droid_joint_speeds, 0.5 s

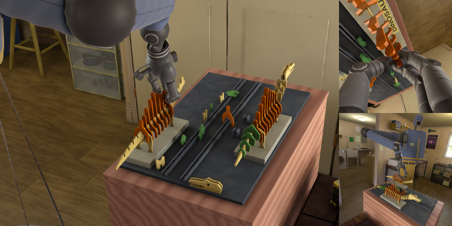R joints 94 60 -114 127 -53 -11 48, 607 -235 138, 16 29 -94, -26 93 25, 0, tips 0 -12 176, 15 13 179, -15 5 175. Torso joints 840. Base. Camera 284 -1552 927, 20 82 -53, 96 -27 -5

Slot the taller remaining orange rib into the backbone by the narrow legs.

[-0.04, 0.00, -0.01, -0.02, 0.03, -0.03, -0.03, 1.00, 0.000, 0.000, 0.000, 0.000, 0.000, 0.000, 0.000, 0.000, 0.000, 0.000, 0.000, 0.000, 0.000]
